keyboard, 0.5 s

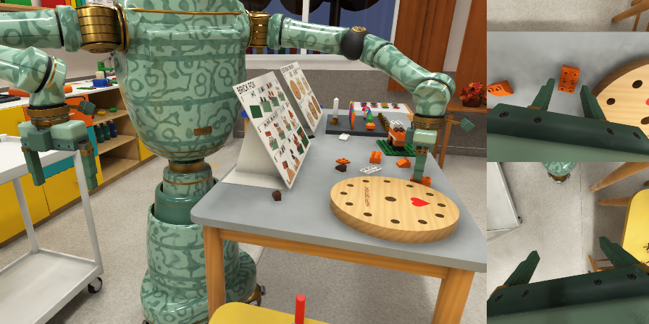R -361 259 596, 0 100 1, 98 0 -19, 110. L 460 333 796, 0 100 0, -52 0 -86, 48. Base. Camera 1110, -1 35 94, 100 1 0

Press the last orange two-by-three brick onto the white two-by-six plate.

L> f15
